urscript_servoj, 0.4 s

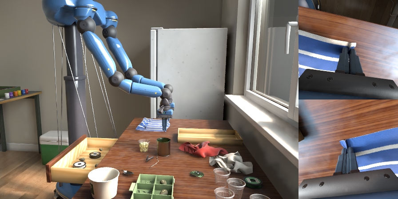R joints -9 23 57 0 -80 -81, 553 -144 764, 0 0 -100, -100 1 0, 3. L joints -15 24 54 0 -79 -72, 548 88 764, -1 0 -100, 100 6 -1, 7. Torso joints 737. Base. Camera 715 -1664 1215, -17 97 -17, 99 17 0
servoj([-0.1497, 0.3942, 0.9942, 0.0019, -1.3907, -1.4104]) # right
rq_move(248) # right
servoj([-0.2653, 0.4224, 0.9497, 0.0007, -1.3788, -1.2499]) # left
rq_move(236) # left
set_torso([0.737])
set_base([0.000, 0.000, 0.0000])

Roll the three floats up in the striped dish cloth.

servoj([-0.1477, 0.4011, 0.9802, 0.0013, -1.3835, -1.4124]) # right
rq_move(239) # right
servoj([-0.2638, 0.4296, 0.9384, 0.0005, -1.3743, -1.2513]) # left
